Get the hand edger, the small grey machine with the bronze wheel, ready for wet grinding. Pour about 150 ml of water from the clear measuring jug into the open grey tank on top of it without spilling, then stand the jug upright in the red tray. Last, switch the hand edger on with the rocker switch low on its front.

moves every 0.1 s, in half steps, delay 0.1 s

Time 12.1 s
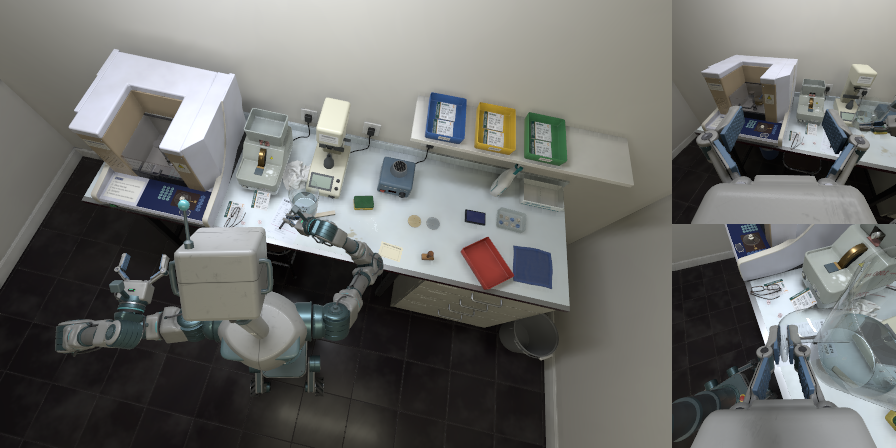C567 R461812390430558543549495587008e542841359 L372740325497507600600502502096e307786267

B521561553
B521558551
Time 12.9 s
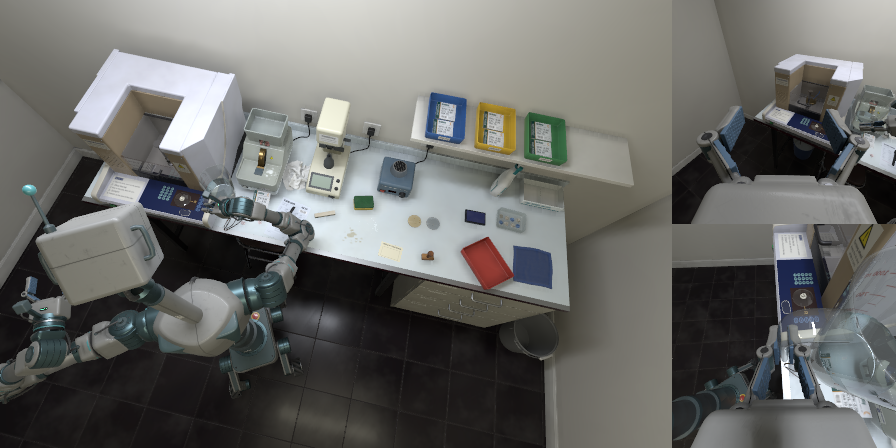C567 R388811397422558523525494597008e481842387 L318740311472507596596501528096e276784238

hold
hold
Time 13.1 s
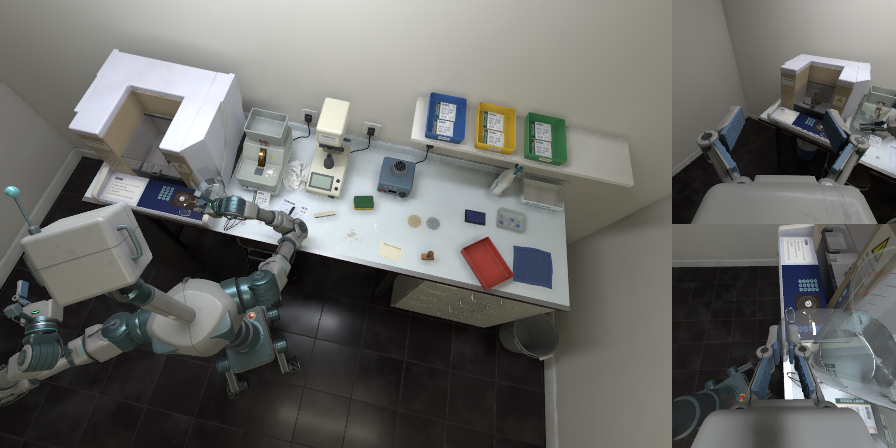C567 R384811397422558522524494597008e480842387 L315740310471507595596501529096e275783236

hold
hold
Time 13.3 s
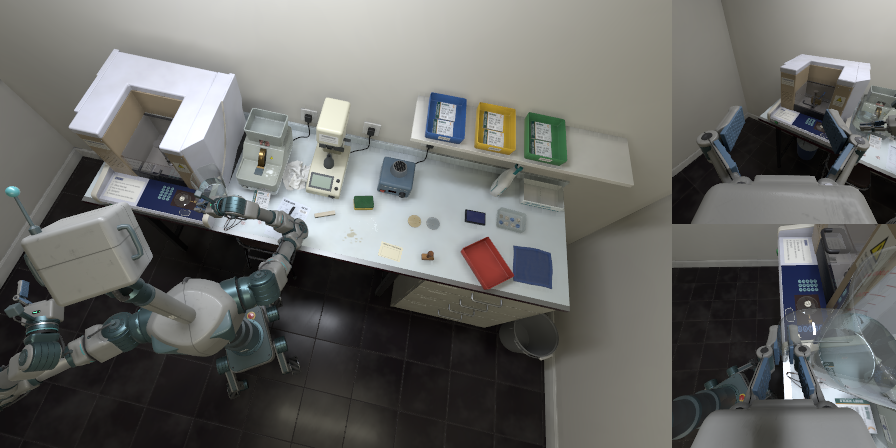C567 R387811398421558523524495597008e480842387 L318740311471507595596502529096e276783237

hold
hold
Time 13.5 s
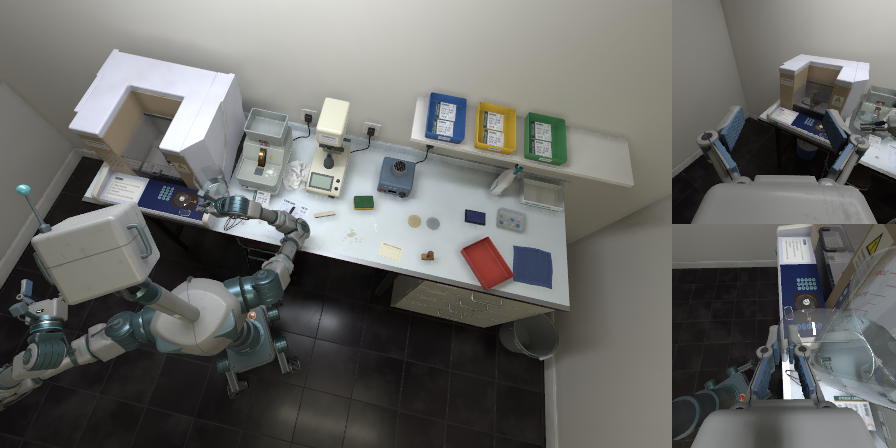C567 R387812398421557523524495597008e479842388 L319740311471507595596502529096e274785239

hold
hold
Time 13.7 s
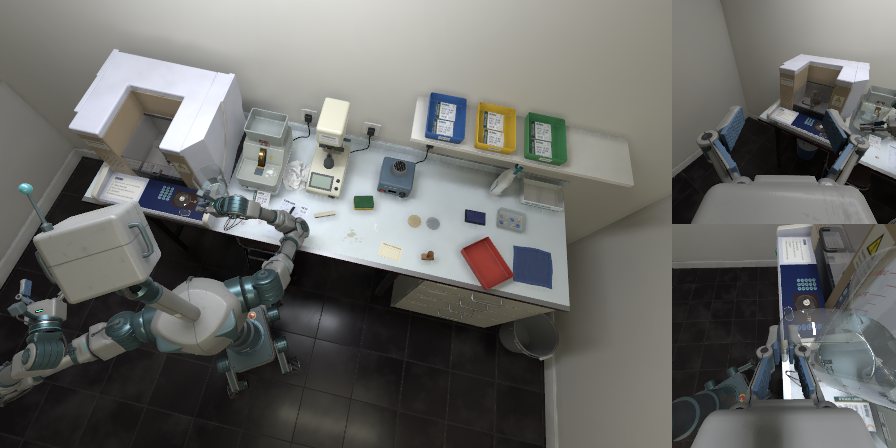C567 R386812398422558523524495597008e478842388 L317740311471507595596502529096e273785240

hold
hold
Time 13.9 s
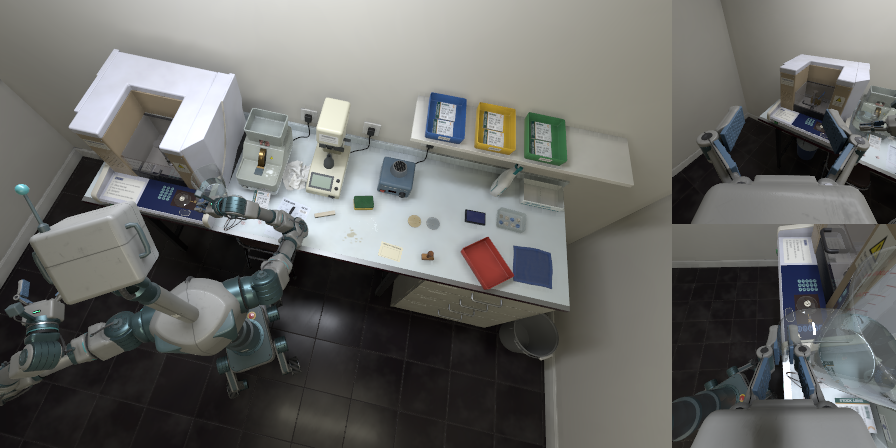C567 R385811397422558523524495597008e478842388 L316740310471507595596502529096e273785240

R515492516504506499500
R524490534504512499500
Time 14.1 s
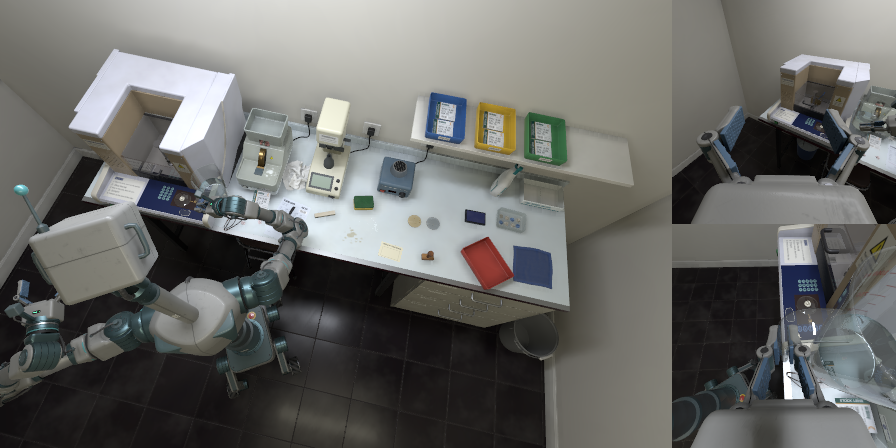C567 R385811397422558523524495597008e478842388 L317740310471507595596502529096e273785239

R536486555504518499500
R545484573504522499500
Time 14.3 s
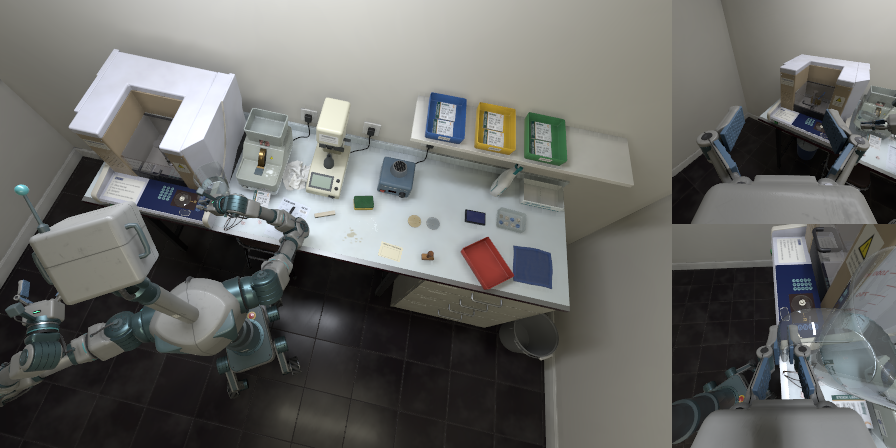C567 R388811403423558527530495595008e481840388 L317740311471507595596502529096e274785239

R553480584504526499500
R557480592504530499500
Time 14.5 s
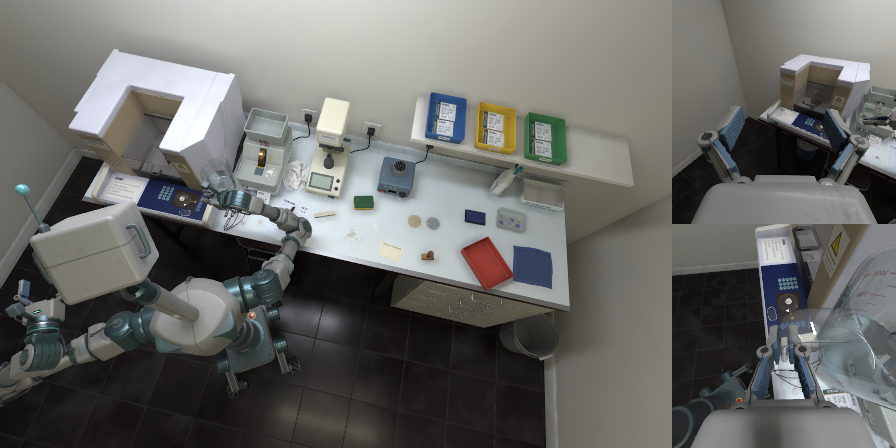C567 R393810412426558534538495592008e485839388 L317740311471507595596502529096e274785239

R557480594504532499500
R557480592504532499500
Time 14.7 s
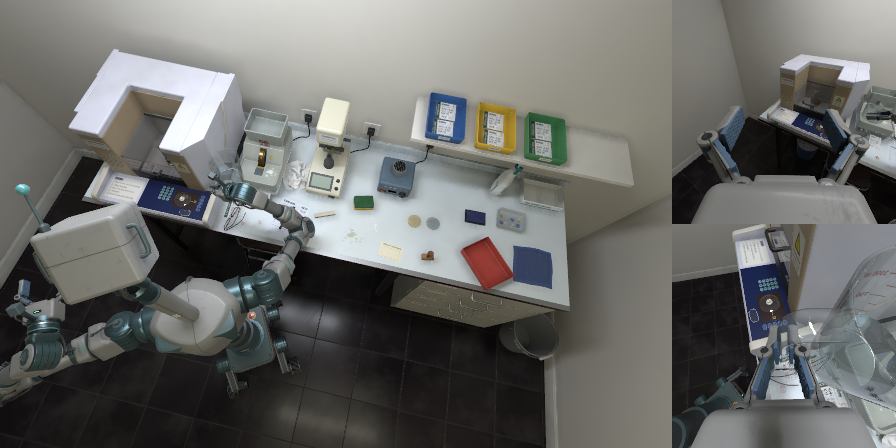C567 R399808423430558542548495588008e487837388 L317740311471507595596502529096e274785239

R554478586506530499500
R548480575506526499500e501486506
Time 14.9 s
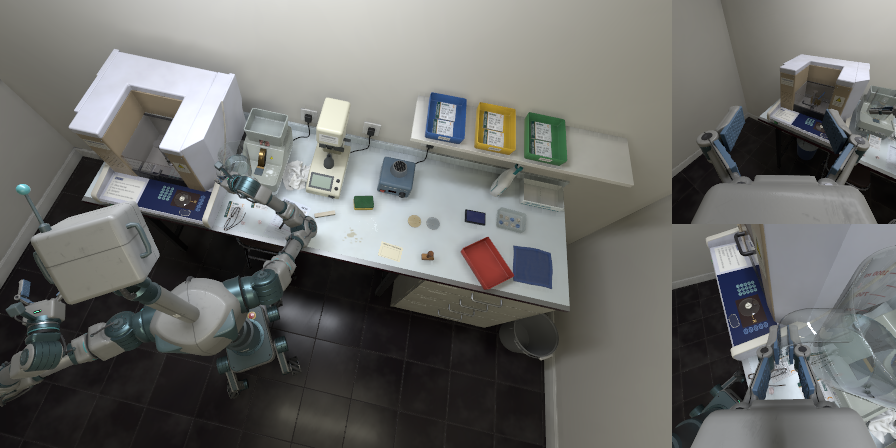C567 R404807433435557550558495581008e489835388 L317740311471507595596502529096e274785240

R536484557504520499500
R525488536504512497500
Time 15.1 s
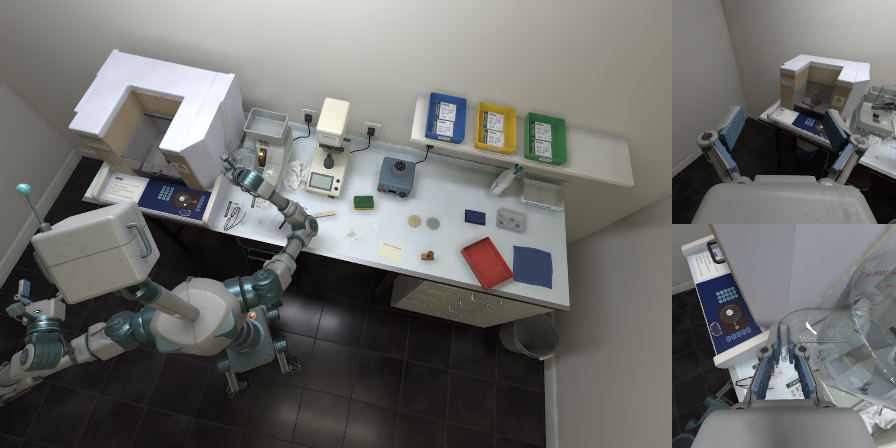C567 R409805441439557556565495576008e489834389 L317740311471507595596502529096e273785240

R513490516504506497500
hold
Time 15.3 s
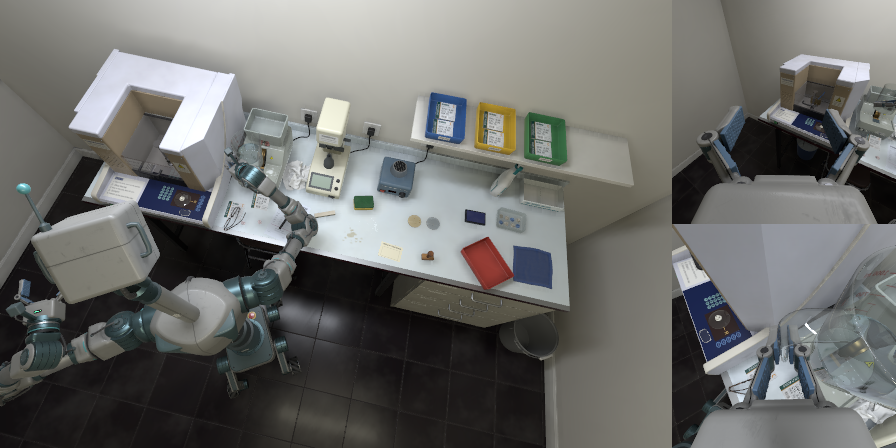C567 R411805445441557558567494574008e489833389 L317740311471507595596502529096e273785240

hold
hold
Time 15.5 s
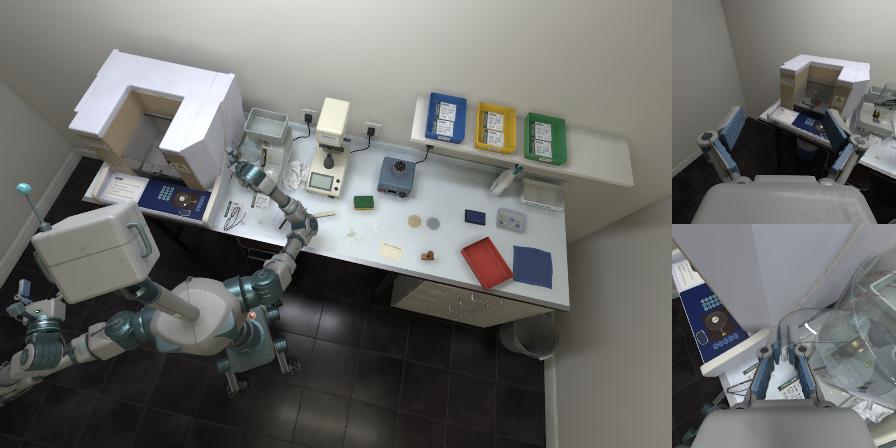C567 R411805445442557558568495573008e489833389 L317740311471507595596502529096e274785240

hold
hold
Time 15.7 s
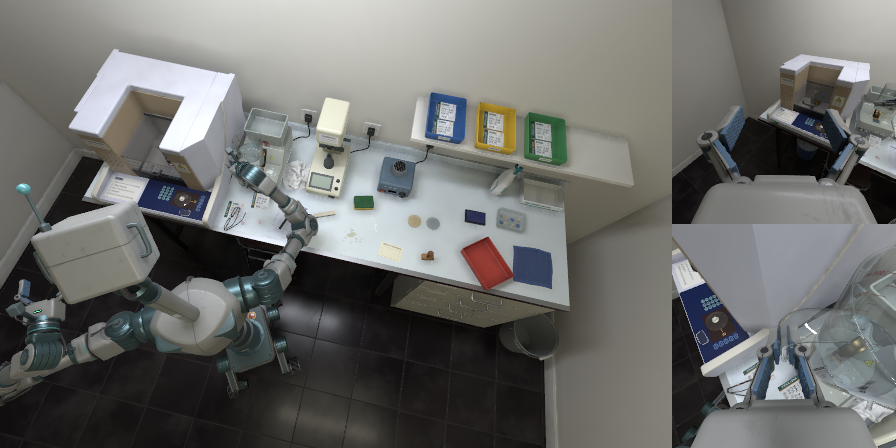C567 R411805445442557558568495573008e489833389 L317740311471507595596502529096e274785240

R501494496501500496500
hold
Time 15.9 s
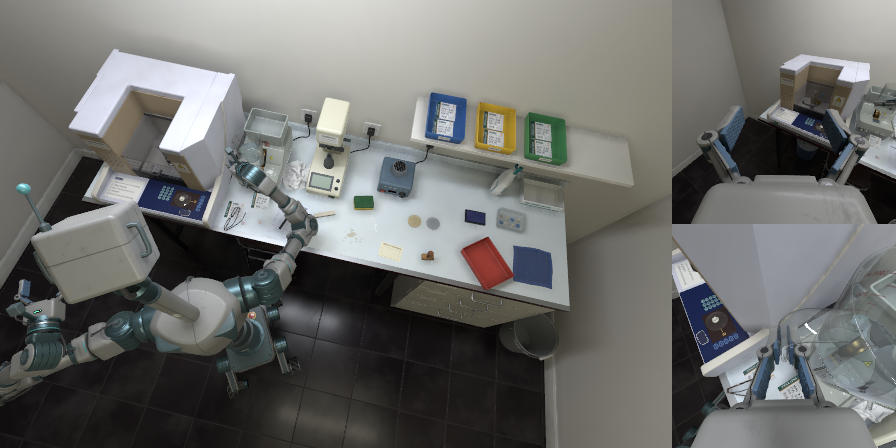C567 R411805445442557558568495573008e488833389 L317740311471507595596502529096e274785240

hold
hold
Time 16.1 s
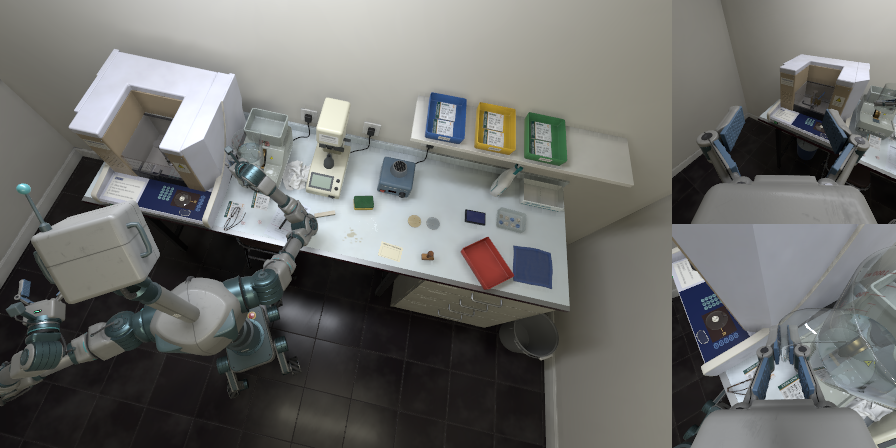C567 R411805445442558558568495573008e488833389 L317740311471507595596502529096e274785240

R498482502499500504500
R495470509492500510500
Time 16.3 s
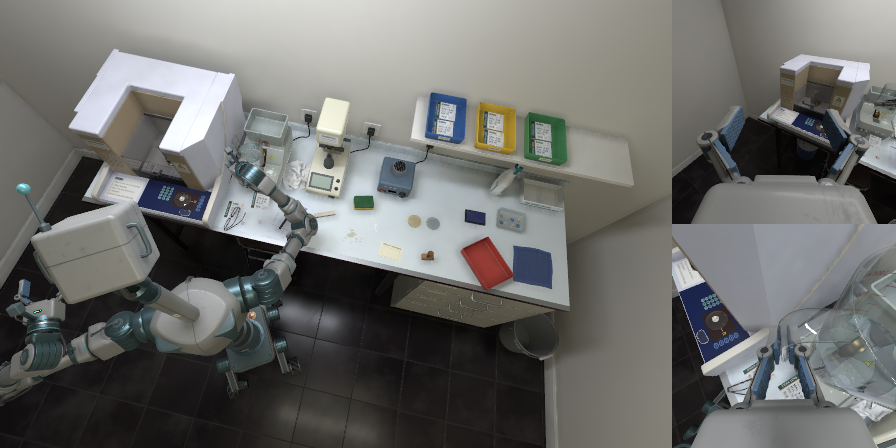C567 R410804445442558557568495573008e488833390 L317740311471507595596502529096e274785240

R495458517484500515500
R496450521481502520500
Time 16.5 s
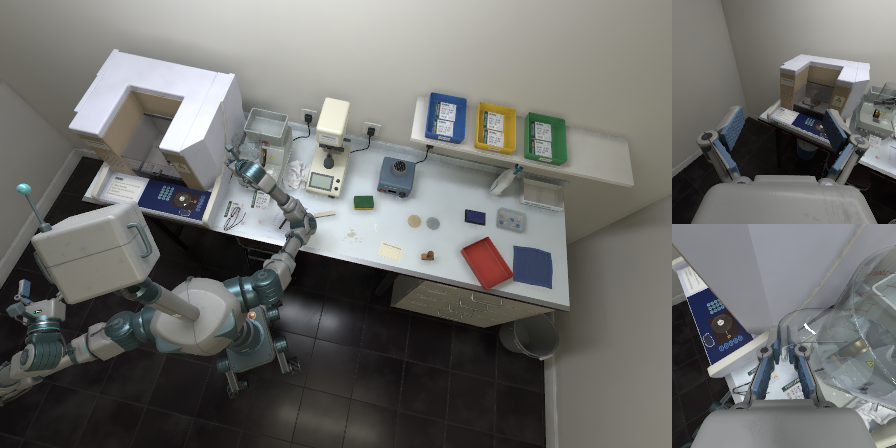C567 R409801447438557554568504574008e485831392 L317740311471507595596502529096e274785240

R498444525479502522500
R501444528479500522500
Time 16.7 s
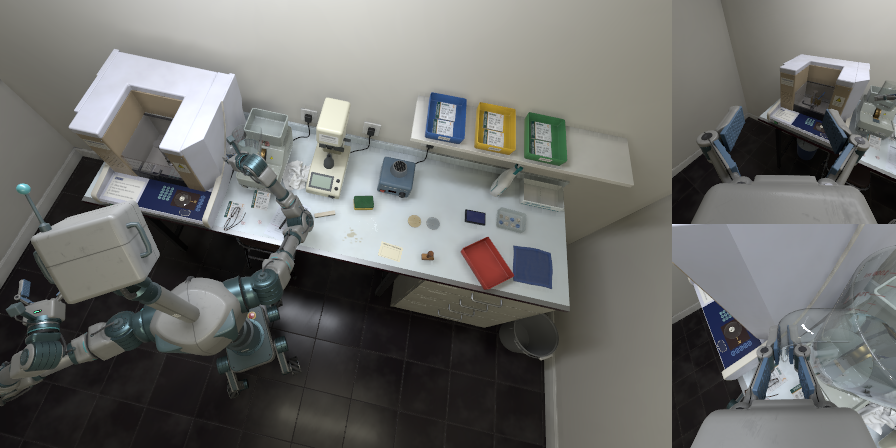C567 R409796450434557549567517572008e482828394 L317740311471507595596502529096e274785240

R506448533479500522500
R509454541477500522500
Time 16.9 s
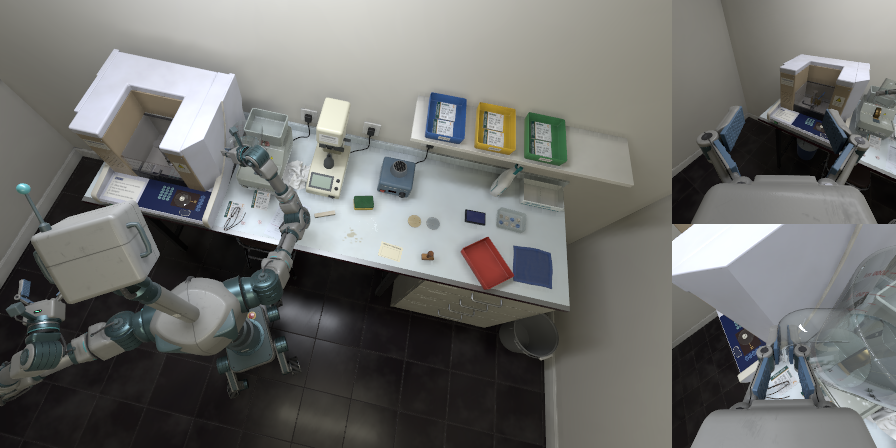C567 R408791454428555543565530570008e479824396 L317740311471507595596502529096e274785240

R514456544478500524500
R518458546480502524500
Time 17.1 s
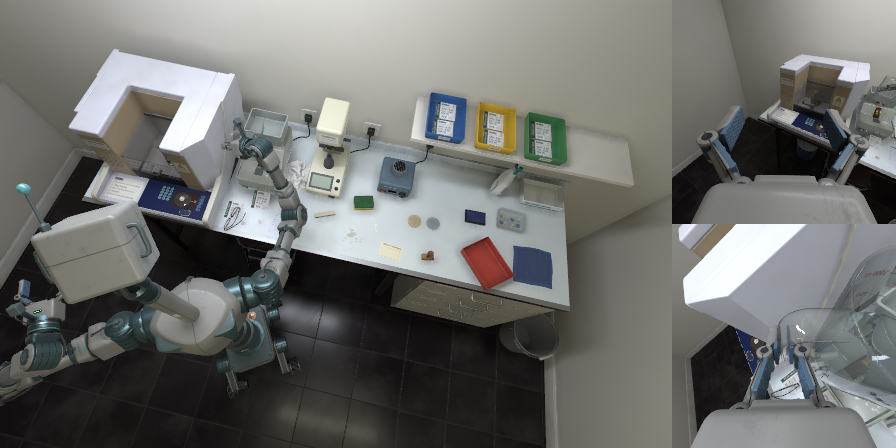C567 R409787459423552537561543567008e476820398 L317740311471507595596502529096e274785240

R522460545479502522500
R523460541477502522500
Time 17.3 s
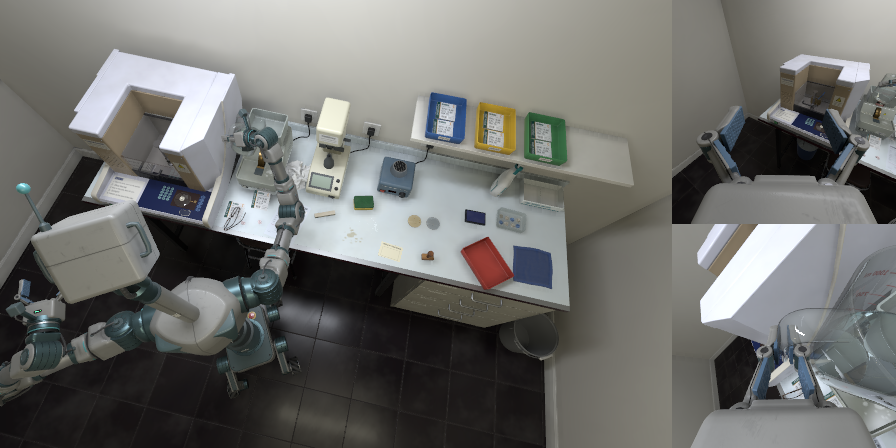C567 R411783464418548532557554562008e474816399 L317740311471507595596502529096e274785240

R521462529477502522500
R517466517479502522500
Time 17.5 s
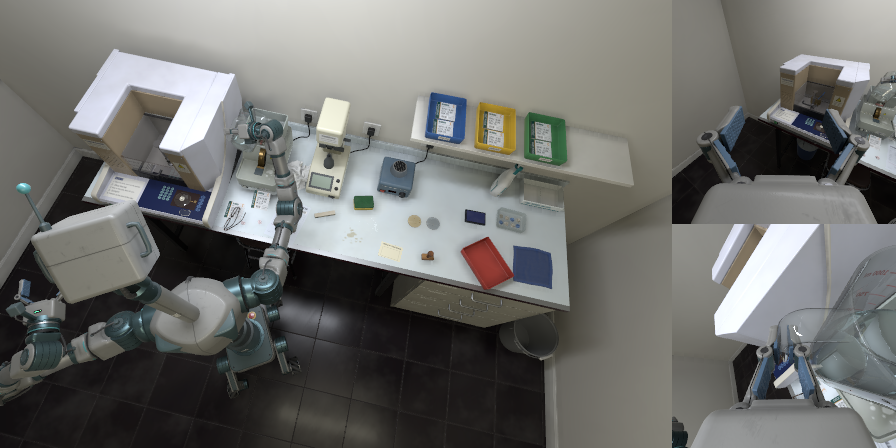C567 R413779469414543528551565556008e472812400 L317740311471507595596502529096e274785240

R518472511481502520500
R516476509482500515500e484482503
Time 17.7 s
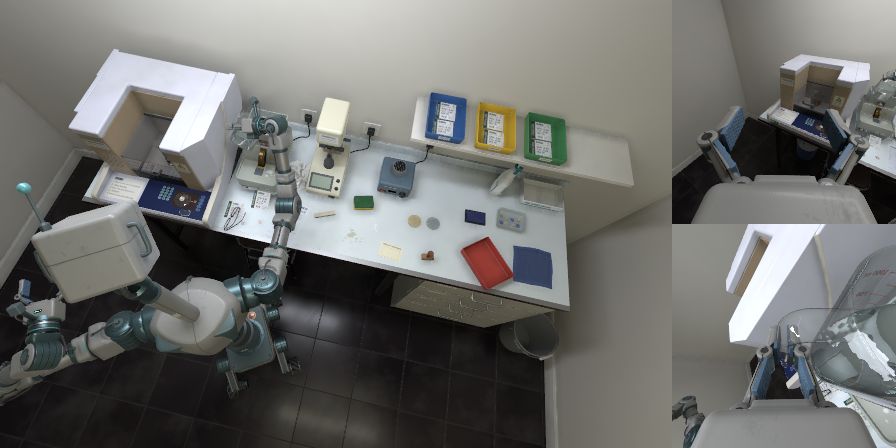C567 R415776471411538525545574549008e472810401 L317740311471507595596502529096e274785240

R516480507488500512500e486486502
R511482506490500512500e496484503
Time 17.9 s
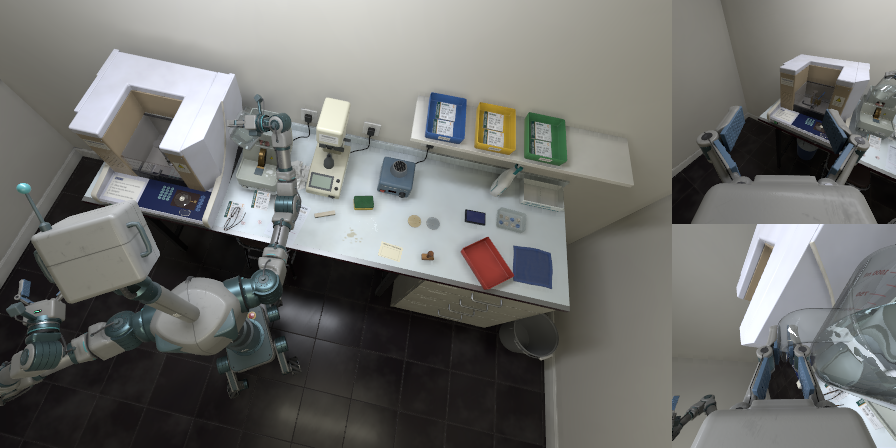C567 R416774473409534522541580544008e470808401 L317740311471507595596502529096e274785239

R511486506492500510500
R511488504493500507500
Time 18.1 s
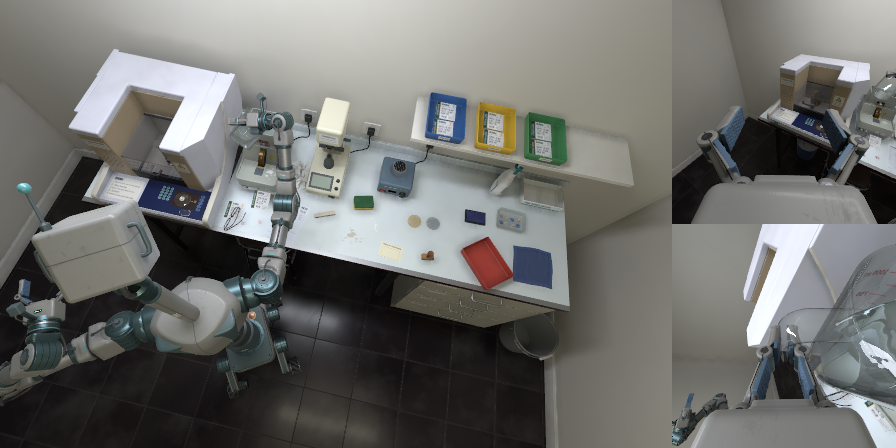C567 R417773474407531520537584540008e470807401 L317740311471507595596502529096e274785239

R509488503495502505500
R506490499496502503500
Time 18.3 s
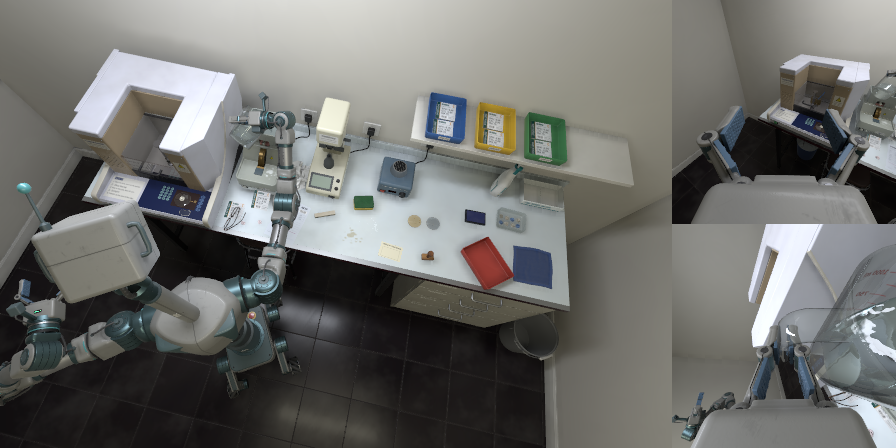C567 R418773475406529520534586538008e470806401 L317740311471507595596502529096e274785239

hold
R501496496500500500500
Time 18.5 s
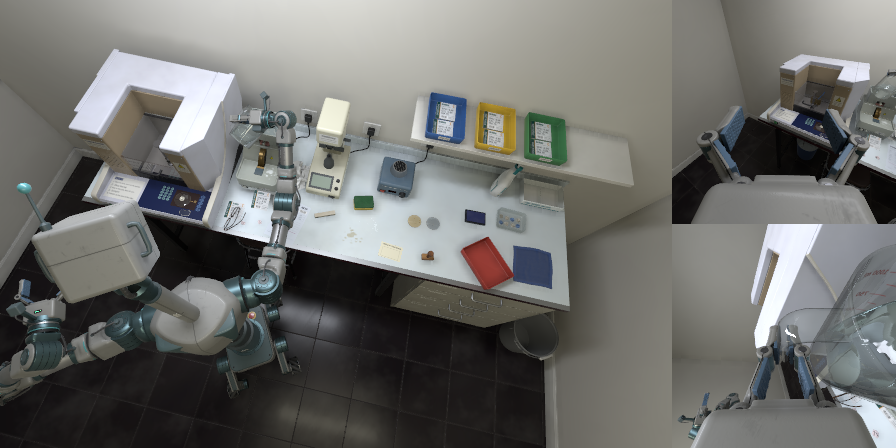C567 R419772475406528520534587536008e470806401 L317740311471507595596502529096e274785239

hold
hold
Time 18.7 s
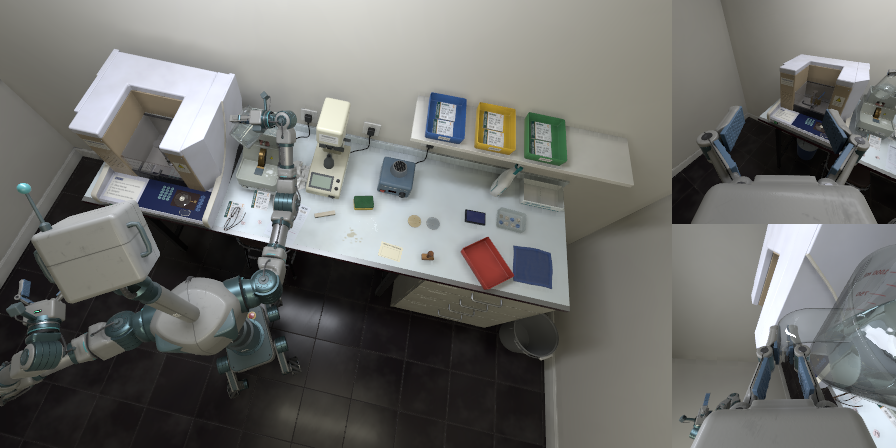C567 R419772475406528520534587536008e470806401 L317740311471507595596502529096e274785239

hold
R501494496
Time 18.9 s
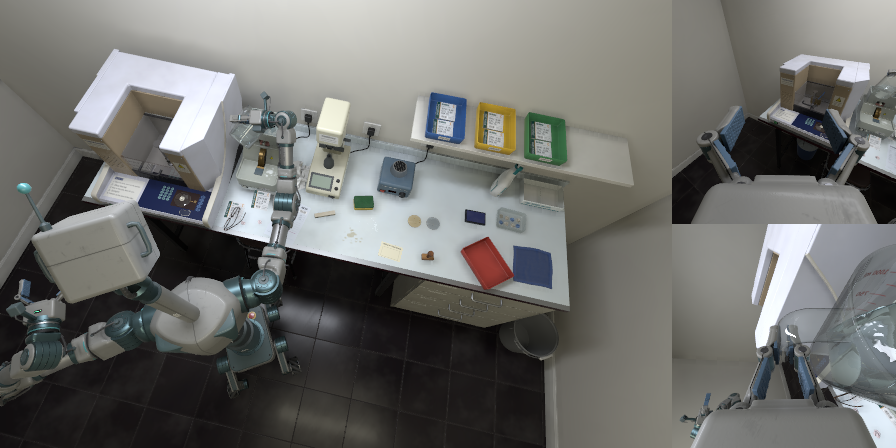C567 R419772475406528520534587536008e470806401 L317740311471507595596502529096e274785239

hold
hold
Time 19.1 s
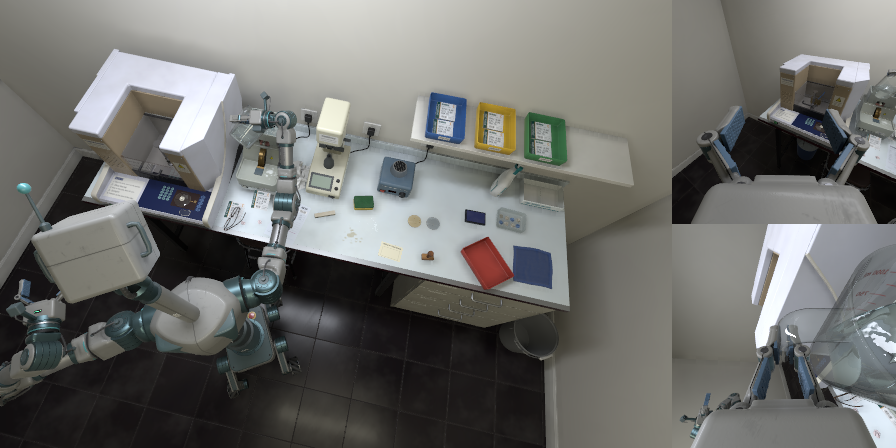C567 R419772475406528520534587536008e470806401 L317740311471507595596502529096e274785239

hold
hold
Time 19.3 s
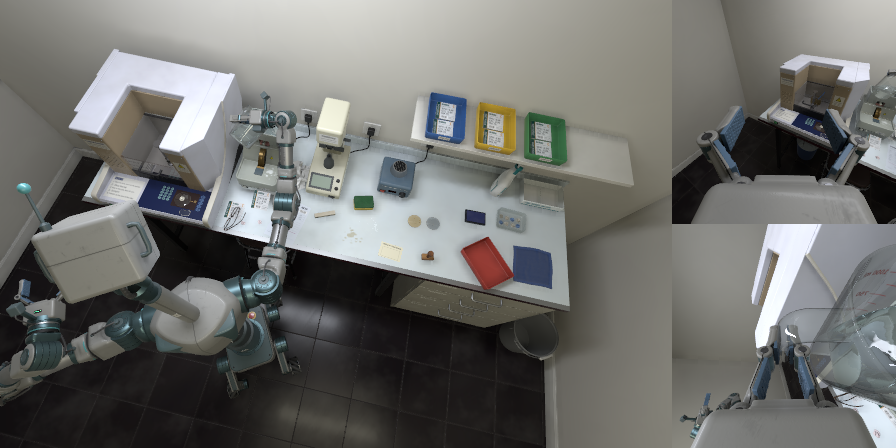C567 R419772475406528520534587536008e470806401 L317740311471507595596502529096e274785239

hold
hold
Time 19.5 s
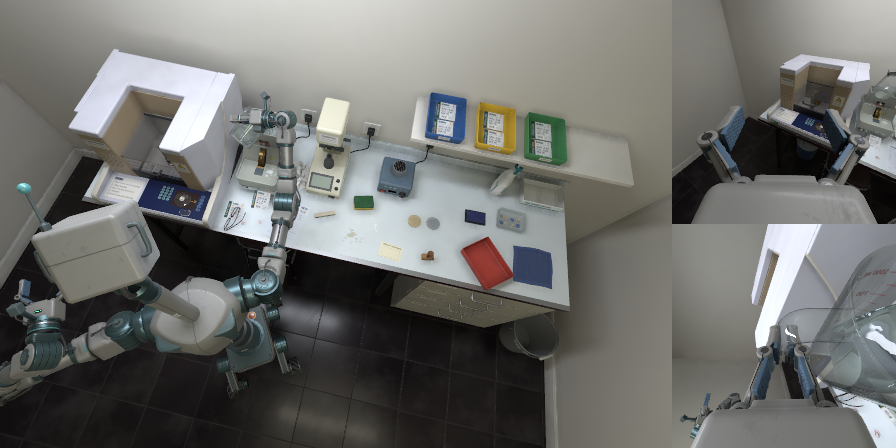C567 R419772475406528520534587536008e470806401 L317740311471507595596502529096e274785239

R496498490505500495500
R489504486512500488500
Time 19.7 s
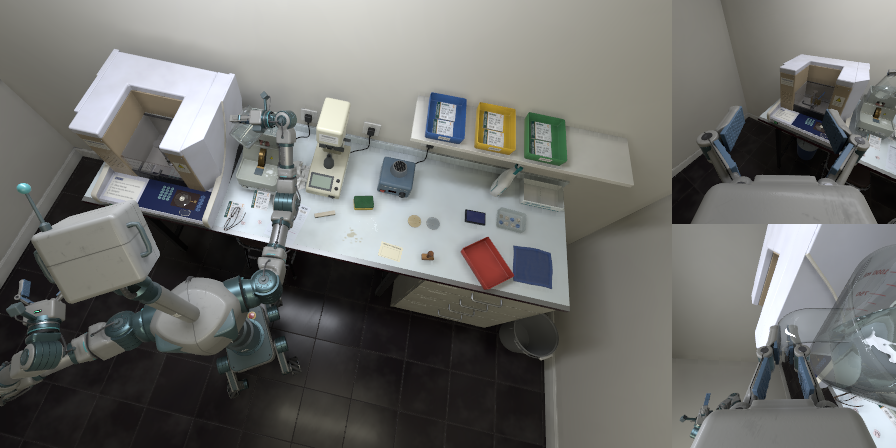C567 R419772475406528520534587536008e470806401 L317740311471507595596502529096e274785239

R484510480517500483500
R484514476523498480500
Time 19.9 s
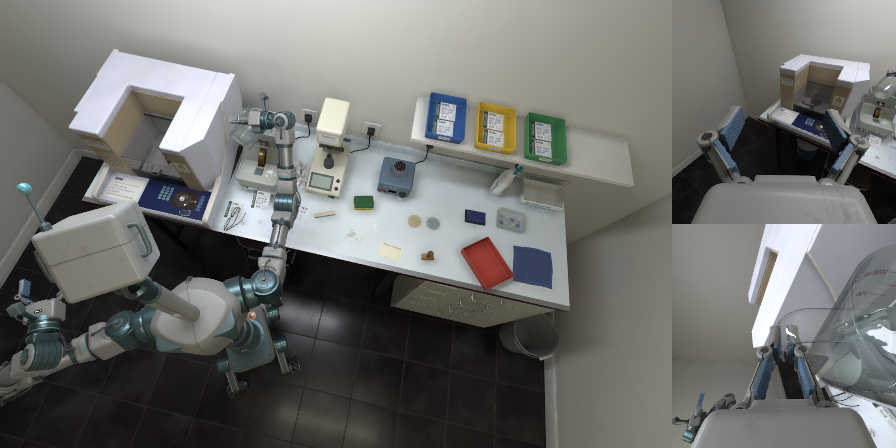C567 R417774474408532522539583541008e471808401 L317740311471507595596502529096e274785239

R484518476525498477500
R484518478523500478500
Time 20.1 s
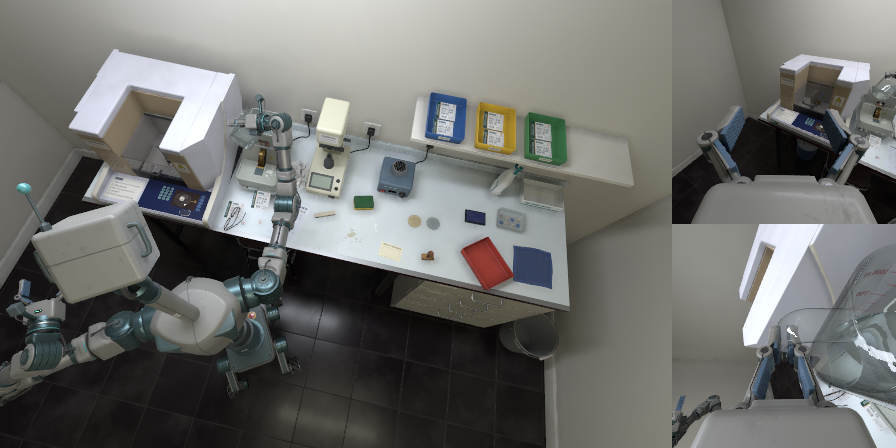C567 R415776471411537524545575548008e472811401 L317740311471507595596502529096e274785239

R485522474523500478500
R486524468524498476500
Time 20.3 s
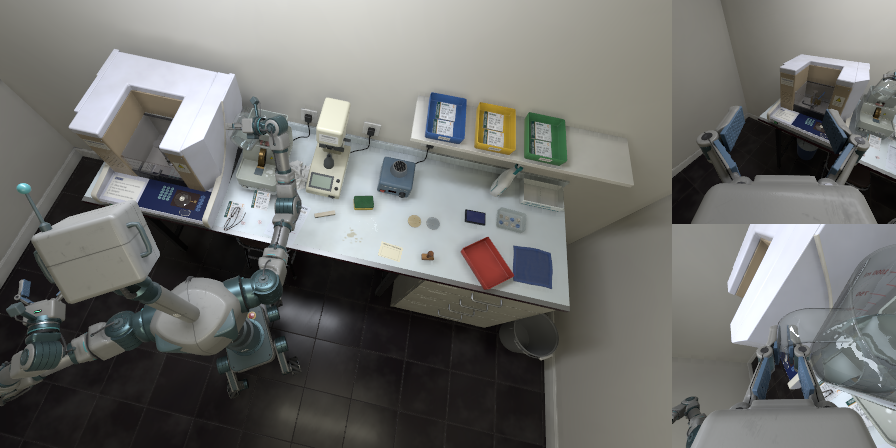C567 R413779469414542528551567554008e473814400 L317740311471507595596502529096e274785239

R485526460524498476500e508534490
R484526452525500477500
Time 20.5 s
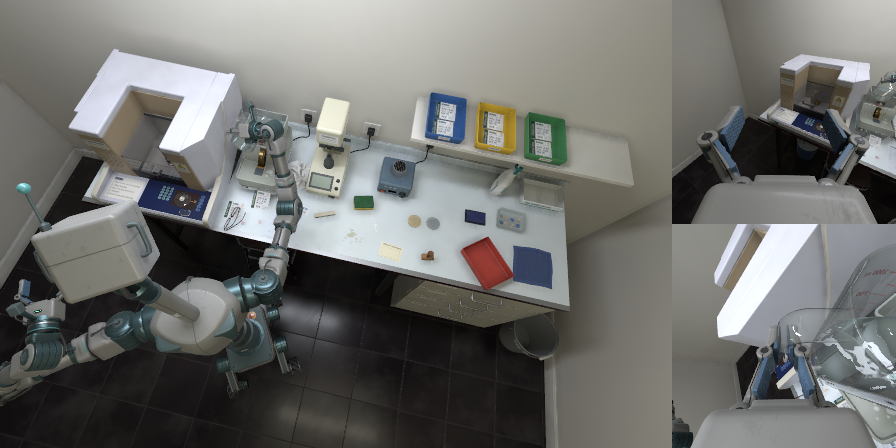C567 R412782466418547532556557560008e474818399 L317740311471507595596502529096e274785239

R486526452525500477500
R490526453524498476500
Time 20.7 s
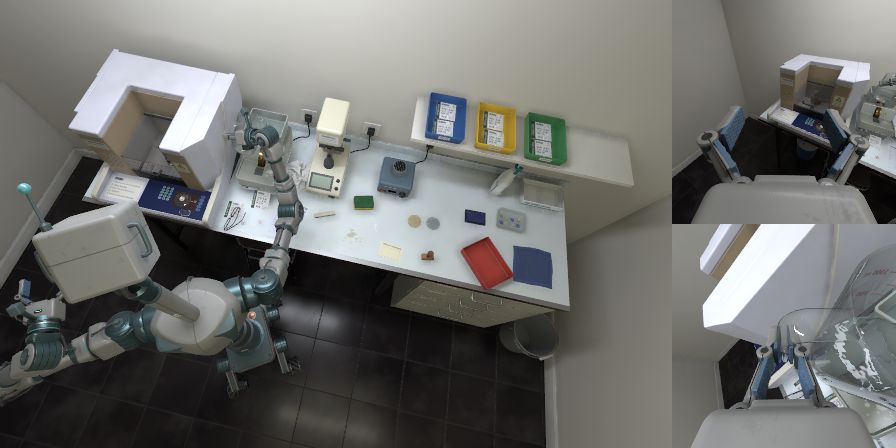C567 R410786460422550537561546565008e476822397 L317740311471507595596502529096e274785239

R490530453524498476500
R492534453524500476500
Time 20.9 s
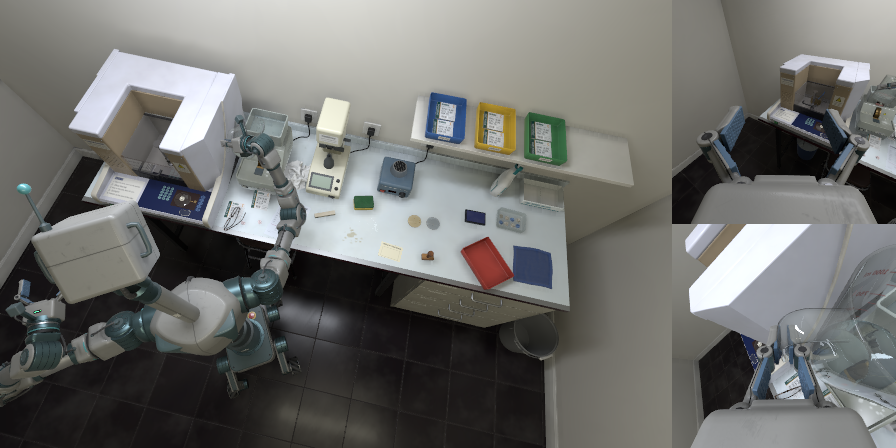C567 R408789455426554541564535569008e479825396 L317740311471507595596502529096e274785239

R493538450522500476500
R493538446522498476500
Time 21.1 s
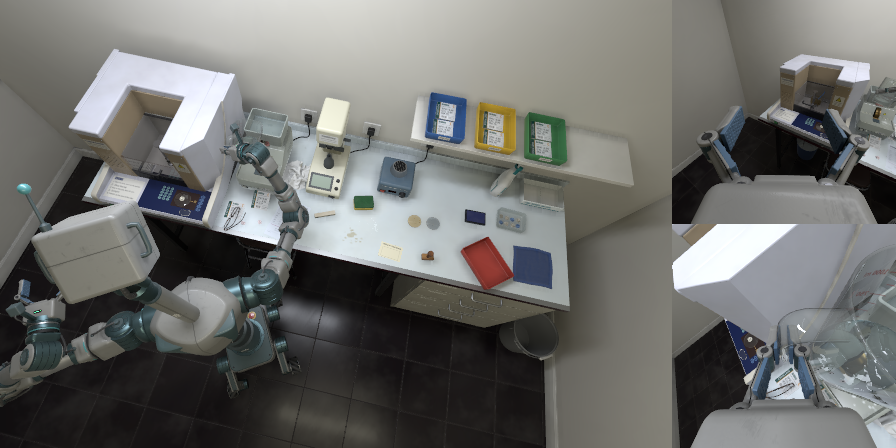C567 R407794450431556547567523571008e482828394 L317740311471507595596502529096e274785239

R495538446524498476500e519530480
R497538448525498477500e517528481
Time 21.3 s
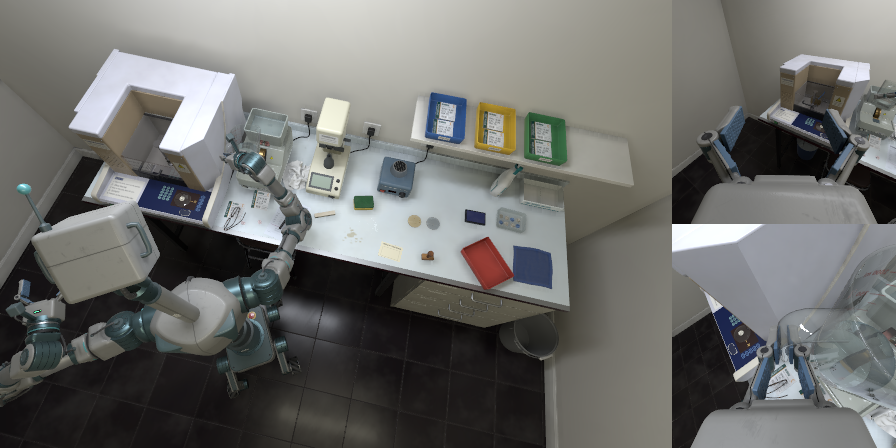C567 R407798445436557552568511573008e484831392 L317740311471507595596502529096e274785239

R496528454517500483500e516518485
R495516460510500488500
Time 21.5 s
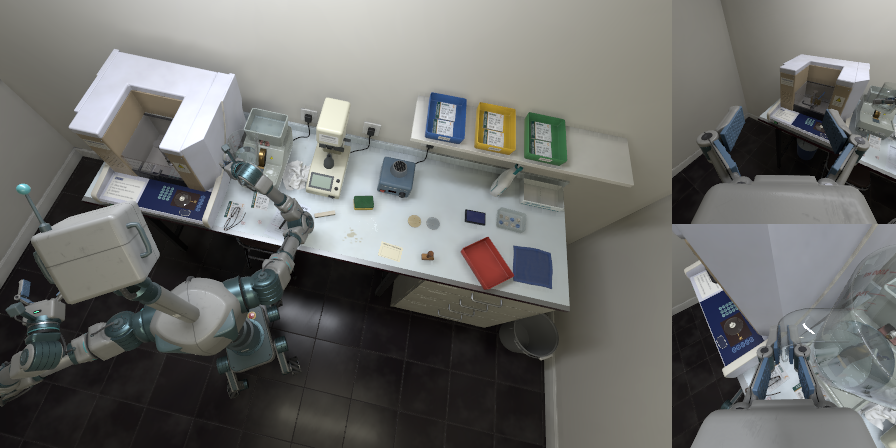C567 R406803439440557556568499573008e486834390 L317740311471507595596502529096e274785240

R495502462
R495498462
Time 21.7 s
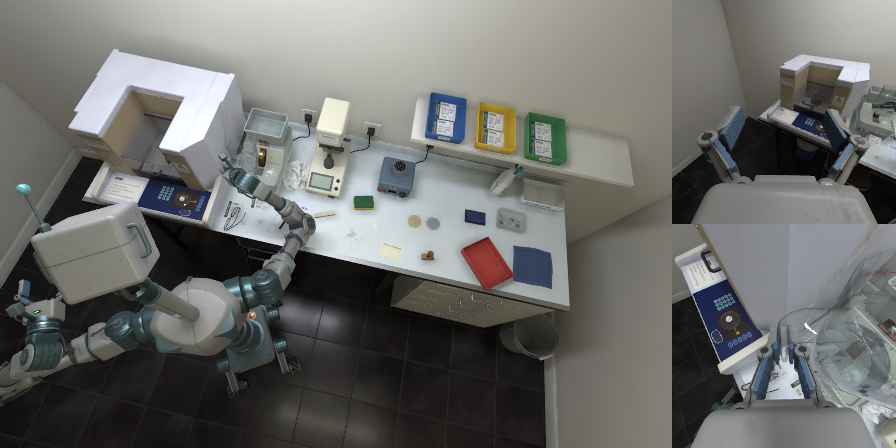C567 R406804435442557558568495573008e486834389 L317740311471507595596502529096e273785240

R495496468
R496496478
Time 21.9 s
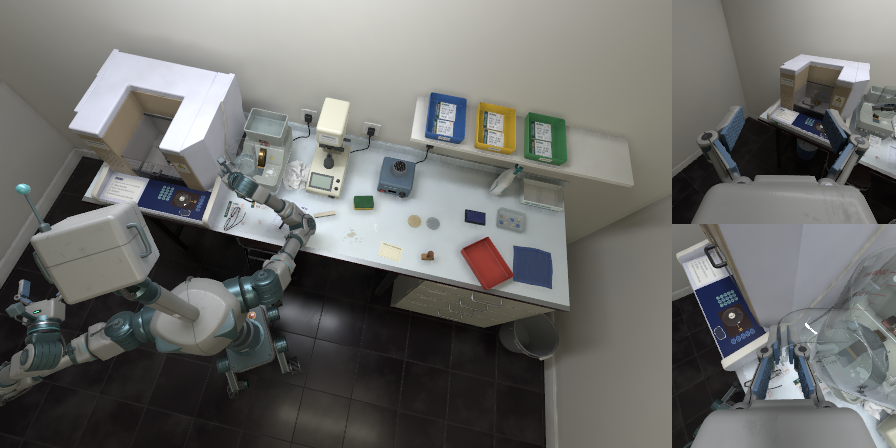C567 R405804431442557558568496573008e486834389 L317740311471507595596502529096e273785240

R500494488504498497500
hold
